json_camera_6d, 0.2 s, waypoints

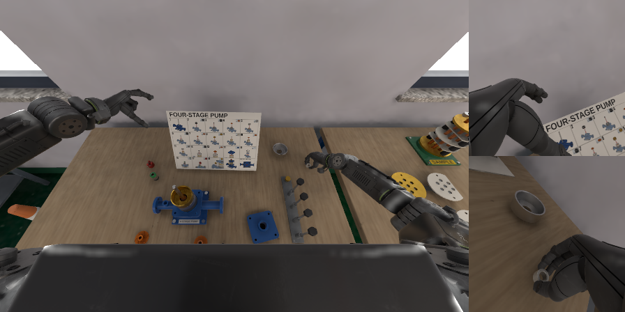R 386 46 808, -5 55 83, -26 -81 52, 15, tips 13 25 104, 20 52 105, 5 53 105, -8 35 52, -18 33 47. L -279 -145 502, 50 19 84, 0 98 -22, 81, tips 13 10 103, 20 -88 104, 5 -89 105, -8 -34 55, -18 -33 50. Base. Head 0 57. Camera 1537, 0 -54 -84
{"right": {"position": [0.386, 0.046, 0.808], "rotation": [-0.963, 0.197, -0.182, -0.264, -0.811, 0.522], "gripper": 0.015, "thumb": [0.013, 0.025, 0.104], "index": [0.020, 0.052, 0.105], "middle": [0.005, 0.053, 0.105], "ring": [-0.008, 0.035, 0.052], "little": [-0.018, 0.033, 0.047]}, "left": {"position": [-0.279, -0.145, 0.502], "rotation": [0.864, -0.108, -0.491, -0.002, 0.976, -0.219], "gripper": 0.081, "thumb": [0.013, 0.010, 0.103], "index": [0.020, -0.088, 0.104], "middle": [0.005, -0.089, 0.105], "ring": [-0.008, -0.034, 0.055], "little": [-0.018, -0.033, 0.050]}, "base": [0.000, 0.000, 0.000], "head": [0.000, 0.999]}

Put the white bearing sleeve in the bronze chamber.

{"right": {"position": [0.351, 0.037, 0.772], "rotation": [-0.944, 0.250, -0.218, -0.328, -0.794, 0.511], "gripper": 0.000, "thumb": [0.013, 0.031, 0.103], "index": [0.020, 0.050, 0.105], "middle": [0.005, 0.050, 0.105], "ring": [-0.008, 0.035, 0.052], "little": [-0.018, 0.033, 0.047]}, "left": {"position": [-0.279, -0.145, 0.502], "rotation": [0.865, -0.108, -0.491, -0.002, 0.976, -0.218], "gripper": 0.081, "thumb": [0.013, 0.010, 0.103], "index": [0.020, -0.089, 0.105], "middle": [0.005, -0.089, 0.105], "ring": [-0.008, -0.034, 0.055], "little": [-0.017, -0.033, 0.049]}, "base": [0.000, 0.000, 0.000], "head": [-0.001, 0.999]}
